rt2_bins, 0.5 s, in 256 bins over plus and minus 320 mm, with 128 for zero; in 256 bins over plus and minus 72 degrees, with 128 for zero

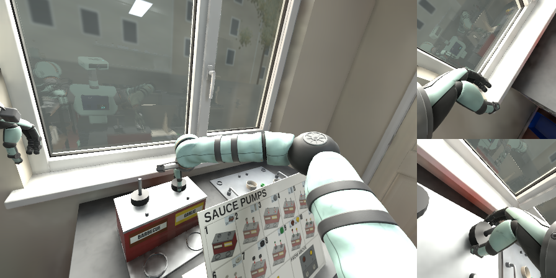R 647 -251 153, 0 -1 -100, 96 -27 0, 53, tips 13 7 105, 20 73 106, 5 73 105. L 719 124 296, 0 0 -100, -96 28 0, 34, tips 13 -16 105, 20 -62 105, 5 -63 105. Base. Head -32 10. Camera 190 -50 517, 78 -53 -34, -52 -85 11

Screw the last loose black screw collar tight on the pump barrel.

0 128 128 128 128 128 166 144 128 131 128 128 126 128 128 126 128 128 128 128 128 128 128 147 128 128 128 128 128 128 128 128 128 128 128 128 128 128
